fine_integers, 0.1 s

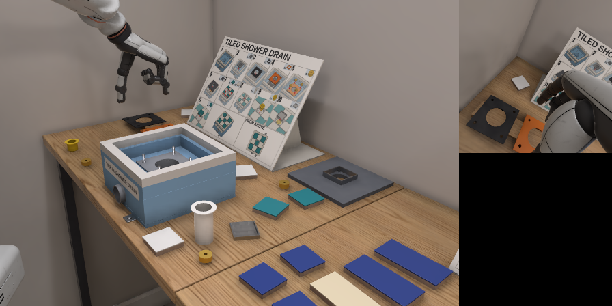R 754 -262 130, 11 8 -99, 57 -82 0, 83, tips 21 -5 177, 21 137 178, 9 62 105, -14 57 94, -30 55 85. Base. Camera -486 -464 492, 91 -4 -41, -3 -100 1
75412,-26197,13039,-29518,-9139,-2019,8324,2090,-472,17660,2091,13737,17805,881,6227,10506,-1393,5671,9421,-3017,5504,8493,0,0,0

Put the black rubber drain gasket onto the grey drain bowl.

80556,-24859,11920,-29607,-9183,-2103,8308,2096,-462,17663,2096,13734,17808,883,6228,10517,-1401,5678,9416,-2979,5497,8500,1,1,0
